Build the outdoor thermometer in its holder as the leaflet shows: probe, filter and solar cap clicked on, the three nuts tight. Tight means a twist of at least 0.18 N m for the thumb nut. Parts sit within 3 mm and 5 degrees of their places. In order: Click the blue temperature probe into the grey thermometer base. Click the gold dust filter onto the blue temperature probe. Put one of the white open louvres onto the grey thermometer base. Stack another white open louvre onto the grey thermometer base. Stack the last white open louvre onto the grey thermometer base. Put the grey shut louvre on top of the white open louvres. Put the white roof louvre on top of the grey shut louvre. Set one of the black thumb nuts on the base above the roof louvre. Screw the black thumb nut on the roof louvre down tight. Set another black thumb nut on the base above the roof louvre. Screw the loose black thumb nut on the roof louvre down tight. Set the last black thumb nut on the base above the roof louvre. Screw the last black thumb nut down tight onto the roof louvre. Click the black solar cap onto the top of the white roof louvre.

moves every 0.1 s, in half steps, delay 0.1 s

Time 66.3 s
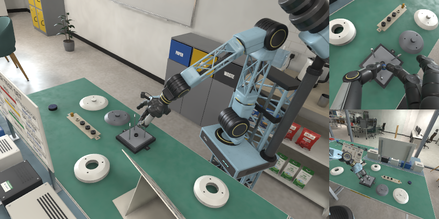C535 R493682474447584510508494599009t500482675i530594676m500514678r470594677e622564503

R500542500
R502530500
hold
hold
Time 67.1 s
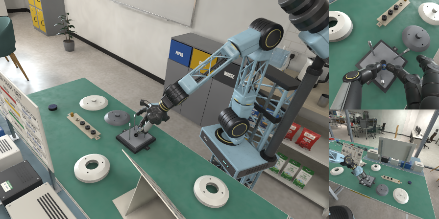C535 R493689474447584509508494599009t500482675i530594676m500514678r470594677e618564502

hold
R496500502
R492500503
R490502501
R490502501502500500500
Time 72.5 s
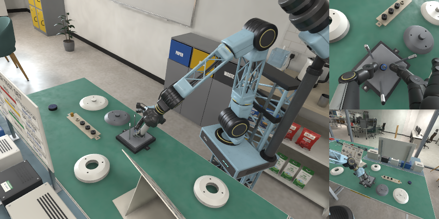C535 R489693474447584510508493599028t500473676i530623658m500524678r470620661e611565500

Rr500503497
R500490500r500505496
R500478500r500503497
R500454502
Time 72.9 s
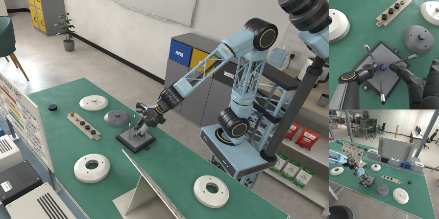C535 R489692474447584510508493599028t500473676i530624658m500524678r470620661e613564500

R500430502r500505496
R500406502r500503497e548498524
R494394502
R459410517496496498500r500505496
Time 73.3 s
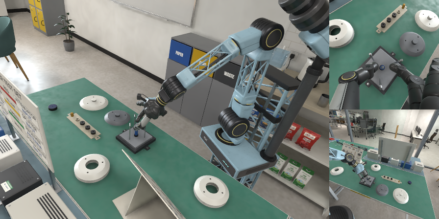C535 R489677475447584510508493599028t500473676i530623658m500524678r470620661e623564504

R422454536490490499500r500503497
R401498542488486501500
R409508541490486505500r500505496
R415512541495486508500r500505496
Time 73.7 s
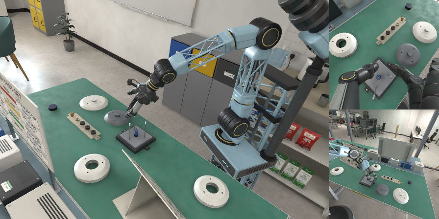C535 R472668481447584500501500600027t500473676i530623658m500524678r470618662e612564502

R405520543501484508500
R395524548507486510500r500504496
R391528548511488509500r500502498
R391528546513488507500
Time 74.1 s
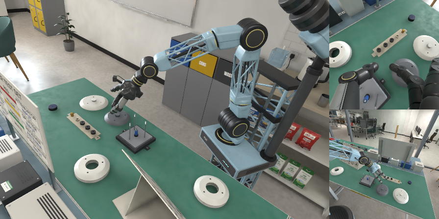C535 R451672490442582496489498599027t500473676i530623658m500524678r470624658e594567498

R393530546515488507500
R393532546514488505500
R393532548510486501500
R393534550506486498500
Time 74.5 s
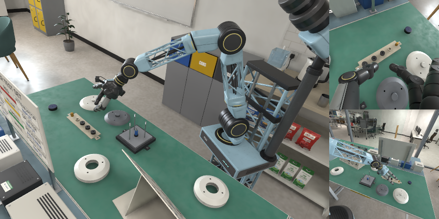C535 R428678500441581498480487597027t500473676i530623658m500524678r470625657e571575499

R395538550500484496500e394556528
R401540544494484494500e394562536
R415544539492486495500e407560545
R434542533492490497500e427550544
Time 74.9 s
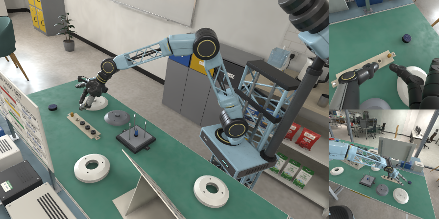C535 R406685509446584491468490594027t500473676i530623658m500524678r470625657e549587506

R461536521
R483526509
R494512504498500502500
hold
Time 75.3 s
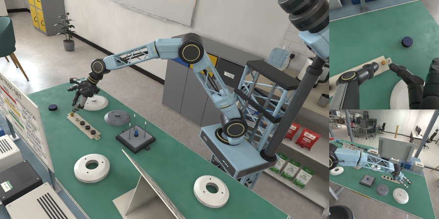C535 R399692513447584486464493593027t500473676i530623658m500524678r470625657e543592509

hold
R502500498
hold
hold
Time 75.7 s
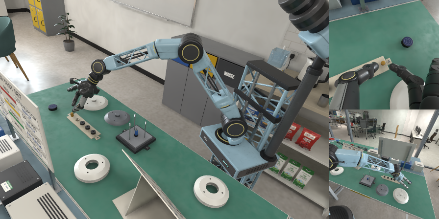C535 R399692513447584486464493593027t500473676i530623658m500524678r470625657e543592510

R498514498
R494528498
R488540497500502498500
R486540495
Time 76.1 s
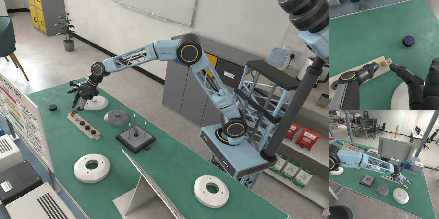C535 R398697513448584486465494593027t500473676i530623658m500524678r470625657e540594510

R486536495
R490524497
R496512498
hold
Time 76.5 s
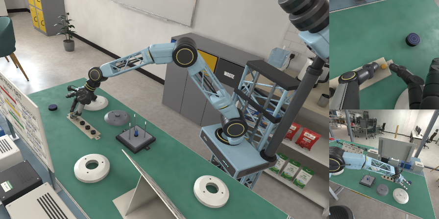C535 R395703512448584486465494593027t500474675i530623658m500524678r470625657e537597510

R500502500
Rt500500501
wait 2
Rt500502500m500496500
R498504502502498502500t500505500m500495500e500502494
Rm500495500
R500504500t500505500m500495500
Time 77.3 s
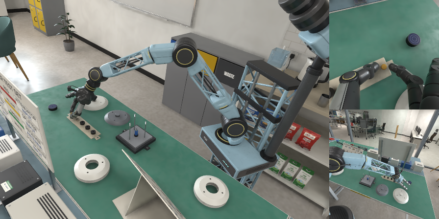C535 R395703512447584486464493593021t500476676i530623658m500521678r470625657e537597509

Rt500505500m500495500
Rt500505500m500495500
Rt500505500m500495500
R498502502t500504498i500501499m500493497r500499501
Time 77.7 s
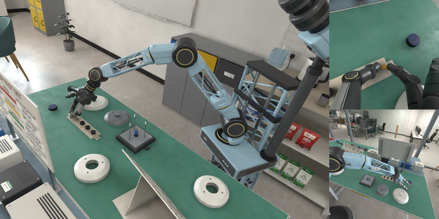C535 R395703512447584486464493593013t500480676i530623658m500516679r470625657e537597509

R498494502t500513494i500498502m500479490r500494505
R500480500t500521490i500494505m500467482r500493506
R508452497t500521490i500491507r500492506
R521432492500502500500t500515494i500490508m500477489r500492506
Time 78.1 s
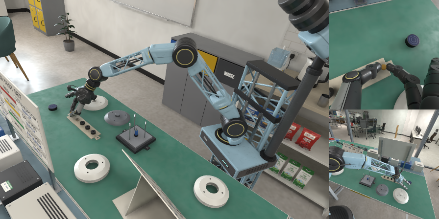C535 R395700512447584486464493593009t500482675i530619662m500514677r470619662e539595508

R551426482500506498500t500509497i500492506m500485494r500492506
R578428468500510498500t500510496m500483493r500492505
R597436461500514498500r500492505
R607450458502516498500t500513494m500479490r500492505
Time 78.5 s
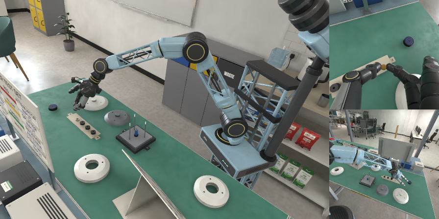C535 R408684507446584489470493595010t500481675i530609670m500515678r470609669e555583502

R611460458502516498500t500516493m500476488r500492505
R613464455502516496500t500518492m500472486r500492505
R611468457500516496500t500520491m500469484r500493503
R611474456500516498500t500522489m500466481r500496502e604462498
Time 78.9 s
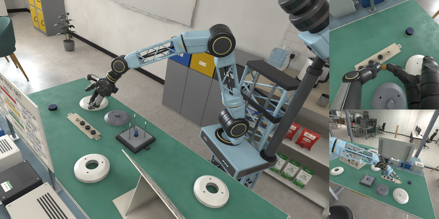C535 R432675498446584495482493598009t500482675i530608670m500514677r470600674e579572495

R613476457502516498500r500497501e605468512
R615476457502516498500t500522490r500497501
R615478453502516498500
R615478453500516498500
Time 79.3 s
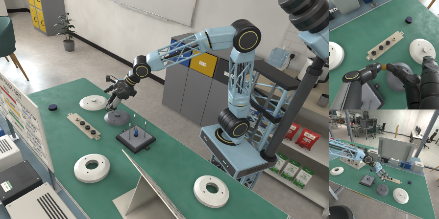C535 R457670489445584502494493600009t500482675i530608670m500514677r470595676e603566499

R615482455500516498500
R617488455500516498500
R613504455502514500500
R603524460502508500500
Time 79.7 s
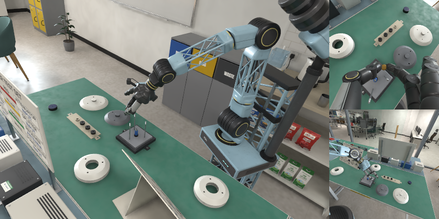C535 R482667479445583508506494600009t500482675i530608670m500514677r470594676e623564507

R564554473500504498500
R523578490
R500572498t500520491i500499500m500468483
R500544500t500516493m500474487r500499500
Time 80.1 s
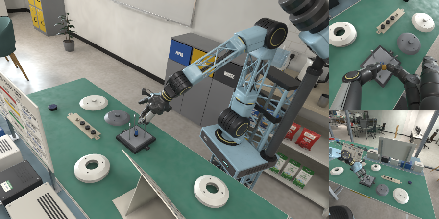C535 R493679475446584510509493599009t500482675i530608670m500514677r470594676e623564506

R502520500t500518492m500471485
Rt500514495i500495503m500477489r500499501
Rt500508497i500492504m500485493r500499501
Ri500493504
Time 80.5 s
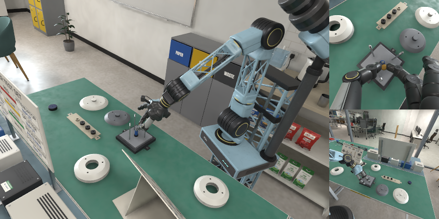C535 R493683475446584510508493599009t500482675i530605672m500514677r470593677e621564505

Rt500509496r500501500
Ri500497501
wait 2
R498500500i500497501m500485494
R496500500
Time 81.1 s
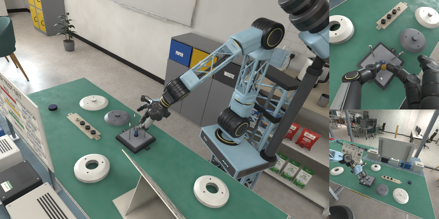C535 R493683475446584510508493599010t500481675i530597675m500514677r470594677e621564505

R494500500
R492500501
R490500501
R490502501
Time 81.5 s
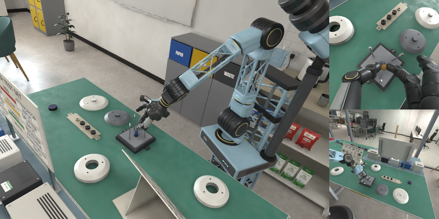C535 R491683475446584510508493599010t500481675i530595676m500515677r470594677e620564504

R490502499
R490502499
R490502501
R494504500
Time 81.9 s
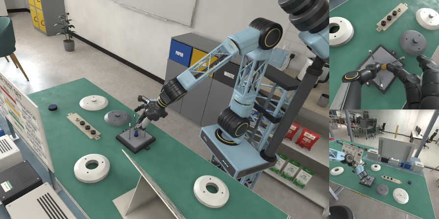C535 R489684474446584510508493599010t500481675i530595676m500515677r470594677e618564503

R496508500
R500510500
R500510500
R500510500
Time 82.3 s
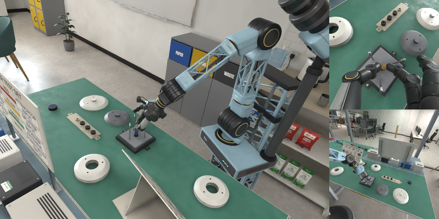C535 R489685475446584510508493599010t500481675i530595676m500515677r470594677e616564503

R500510500
R500510500
R500508500
R500508500
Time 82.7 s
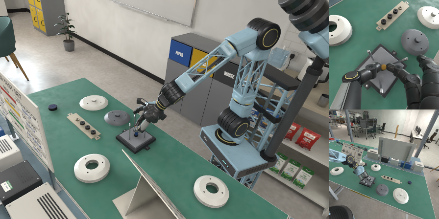C535 R488688474446584510508493599010t500481675i530595676m500515677r470594677e615564502

hold
R500500500t500511496m500483493r500500499
Rt500512496m500481492
hold
